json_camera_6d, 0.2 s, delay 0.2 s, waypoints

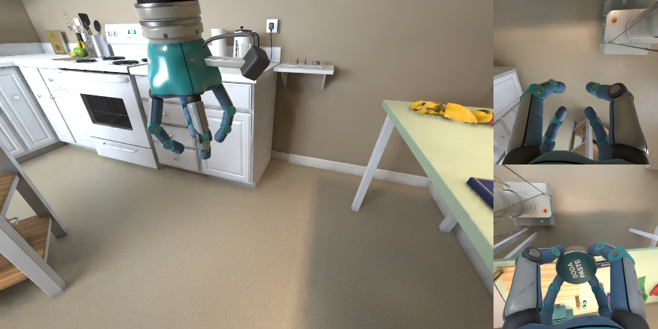R 207 -114 113, 5 76 65, 91 -30 29, 52, tips 0 -32 123, 33 0 123, 0 33 123, -32 0 123. L -69 -36 290, 4 76 65, 41 58 -70, 44, tips 0 29 123, 29 0 123, 0 -29 123, -29 0 123. Base. Head 21 33. Camera 1112, 0 -84 -55
{"right": {"position": [0.207, -0.114, 0.113], "rotation": [-0.414, -0.576, 0.705, 0.909, -0.302, 0.288], "gripper": 0.052, "thumb": [0.000, -0.032, 0.123], "index": [0.033, 0.000, 0.123], "middle": [0.000, 0.033, 0.123], "ring": [-0.032, 0.000, 0.123]}, "left": {"position": [-0.069, -0.036, 0.290], "rotation": [0.910, -0.296, 0.290, 0.412, 0.583, -0.700], "gripper": 0.044, "thumb": [0.000, 0.029, 0.123], "index": [0.029, 0.000, 0.123], "middle": [0.000, -0.029, 0.123], "ring": [-0.029, 0.000, 0.123]}, "base": [0.000, 0.000, 0.000], "head": [0.365, 0.576]}

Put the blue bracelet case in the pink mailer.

{"right": {"position": [0.207, -0.114, 0.112], "rotation": [-0.414, -0.577, 0.704, 0.909, -0.302, 0.287], "gripper": 0.037, "thumb": [0.000, -0.019, 0.119], "index": [0.016, -0.001, 0.117], "middle": [0.003, 0.017, 0.118], "ring": [-0.016, -0.001, 0.118]}, "left": {"position": [-0.069, -0.035, 0.289], "rotation": [0.912, -0.296, 0.284, 0.408, 0.588, -0.699], "gripper": 0.045, "thumb": [0.000, 0.030, 0.123], "index": [0.029, 0.000, 0.123], "middle": [0.000, -0.029, 0.123], "ring": [-0.029, 0.000, 0.123]}, "base": [0.024, 0.000, -0.001], "head": [0.360, 0.575]}
